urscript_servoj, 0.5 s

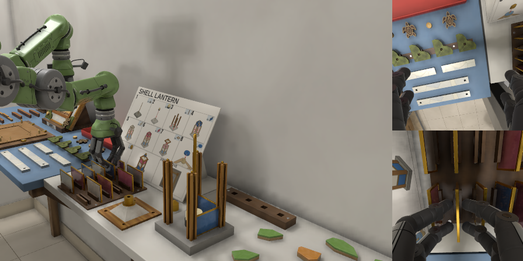R joints -45 14 48 26 147 105 -2, 437 166 62, 0 0 -100, -97 -24 0, 12, tips 18 -14 147, 18 14 146, -18 14 146, -18 -14 147. L joints 36 -36 87 66 73 -162 126, 360 402 223, 0 0 -100, 0 -100 0, 126, tips 18 74 147, 18 -74 147, -18 -74 147, -18 74 147. Torso joints 842. Base. Camera 112 -1048 561, 45 84 -30, 88 -47 1
servoj([-0.7936, 0.2377, 0.8304, 0.4534, 2.5631, 1.8402, -0.0307]) # right
rq_move(230) # right
set_thumb([0.018, -0.014, 0.147]) # right
set_index([0.018, 0.014, 0.146]) # right
set_middle([-0.018, 0.014, 0.146]) # right
set_ring([-0.018, -0.014, 0.147]) # right
servoj([0.6307, -0.6204, 1.5259, 1.1484, 1.2667, -2.8309, 2.2068]) # left
rq_move(0) # left
set_thumb([0.018, 0.074, 0.147]) # left
set_index([0.018, -0.074, 0.147]) # left
set_middle([-0.018, -0.074, 0.147]) # left
set_ring([-0.018, 0.074, 0.147]) # left
set_torso([0.842])
set_base([0.000, 0.000, 0.0000])

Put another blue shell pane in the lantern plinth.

servoj([-0.7930, 0.2367, 0.8313, 0.4542, 2.5631, 1.8401, -0.0309]) # right
rq_move(255) # right
set_thumb([0.018, -0.005, 0.147]) # right
set_index([0.018, 0.007, 0.146]) # right
set_middle([-0.018, 0.008, 0.146]) # right
set_ring([-0.018, -0.005, 0.147]) # right
set_base([0.000, 0.000, 0.0004])
